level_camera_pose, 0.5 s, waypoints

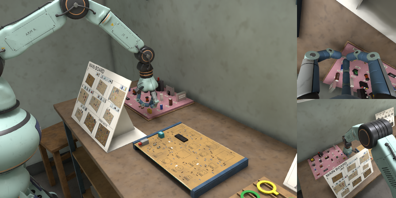R -47 555 1183, 0 100 1, -54 0 84, 11, tips 0 -22 133, 8 4 133, -9 4 133. Base. Camera 626, -4 40 92, 100 9 0
R488639546500600501446500584011t500500500i500500500m500500500 B500500500

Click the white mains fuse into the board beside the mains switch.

R495639498501600500445500584007t500501500i497500498m502500499
